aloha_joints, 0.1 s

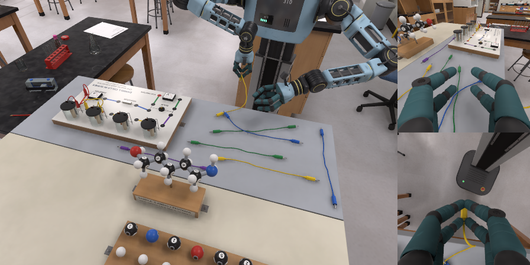R joints 101 29 -114 132 97 -72 -14, 248 -76 948, -20 -7 -98, -38 93 1, 0, tips 19 -4 131, 19 7 131, -19 9 131, -19 -8 131. L joints 29 62 -54 120 -106 18 -107, 485 83 990, 52 -76 -38, -83 -56 0, 23, tips 19 20 131, 19 -20 131, -19 -20 131, -19 20 131. Torso joints 747. Base. Camera 1286 243 1585, -63 -33 -70, -48 88 2
[0.514, 1.090, -0.943, 2.098, -1.852, 0.311, -1.863, 0.21, 0.019, 0.020, 0.131, 0.019, -0.020, 0.131, -0.019, -0.020, 0.131, -0.019, 0.020, 0.131, 1.759, 0.502, -1.990, 2.299, 1.694, -1.255, -0.248, 0.00, 0.019, -0.004, 0.131, 0.019, 0.007, 0.131, -0.019, 0.009, 0.131, -0.019, -0.008, 0.131, 0.747, 0.000, 0.000, 0.000]

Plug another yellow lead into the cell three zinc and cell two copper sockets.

[0.241, 0.752, -0.762, 2.118, -2.526, 0.472, -1.478, 0.21, 0.019, 0.020, 0.131, 0.019, -0.020, 0.131, -0.019, -0.020, 0.131, -0.019, 0.020, 0.131, 1.779, 0.581, -2.061, 2.348, 1.563, -1.255, -0.560, 0.00, 0.019, 0.009, 0.125, 0.019, -0.013, 0.121, -0.019, -0.011, 0.121, -0.019, 0.013, 0.121, 0.750, 0.000, 0.000, 0.000]
